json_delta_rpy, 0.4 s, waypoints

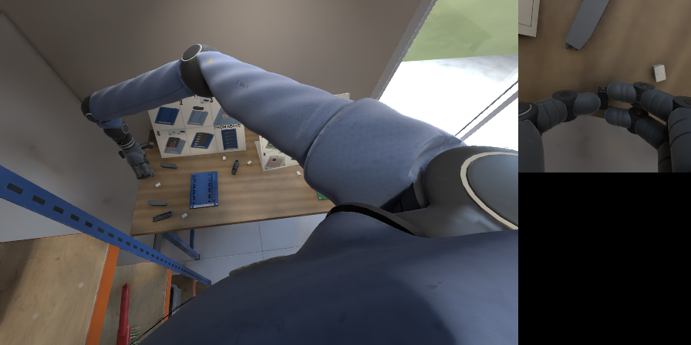R 831 173 881, -8 1 -100, -99 13 8, 5, tips 0 -16 159, 15 12 160, -15 11 160. Camera 122 -33 1720, 47 -25 -85, -47 -88 0

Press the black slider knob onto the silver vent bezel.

{"arm": {"position": {"x": -17.3, "y": -31.7, "z": 80.5}, "rotation": {"roll": -0.1, "pitch": 0.0, "yaw": -0.7}, "grip": 0.00, "thumb": {"thumb_x": 0.0, "thumb_y": 2.9, "thumb_z": -1.9}, "index": {"index_x": 0.0, "index_y": -2.8, "index_z": -1.3}, "middle": {"middle_x": 0.0, "middle_y": -2.8, "middle_z": -1.1}}}
